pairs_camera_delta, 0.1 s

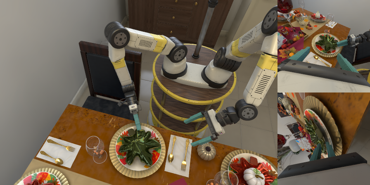R 1 215 1088, 26 96 -11, 4 11 99, 22. L 251 193 870, -77 47 43, -11 -77 63, 110. Camera 1043, 0 -61 -79

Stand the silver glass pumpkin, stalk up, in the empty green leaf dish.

R: position x=-16 y=-22 z=+0 rotation rx=+0.5 ry=-0.6 rz=-0.8 | L: position x=+33 y=+14 z=+19 rotation rx=+2.0 ry=-1.4 rz=-7.7
